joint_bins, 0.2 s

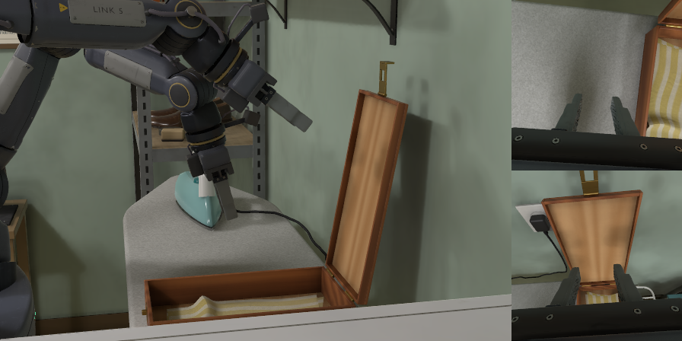R joints -35 15 -16 86 -41 39 33, 603 -155 1200, 78 0 -62, 0 -100 0, 46. L joints -24 34 6 86 -33 60 43, 526 37 1012, 26 0 -97, 0 -100 1, 40. Torso joints 486. Base. Camera 334 -1200 1371, 19 96 -23, 98 -19 -1

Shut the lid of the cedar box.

131 138 127 106 124 117 127 107 128 128 128 128 128 128 128 92 128 128 128 128
